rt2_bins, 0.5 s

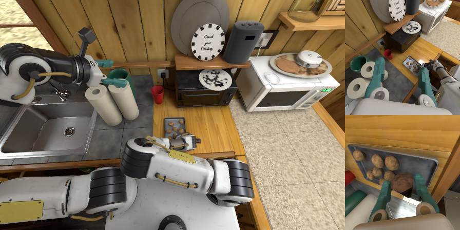R 330 -65 51, 41 16 -90, -87 -24 -43, 47. L 361 151 547, 56 -57 -60, -81 -53 -25, 72. Camera 12 -2 832, 55 -4 -84, -6 -100 0

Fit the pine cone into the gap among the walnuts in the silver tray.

0 128 128 118 128 128 128 120 128 128 128 128 128 128 0
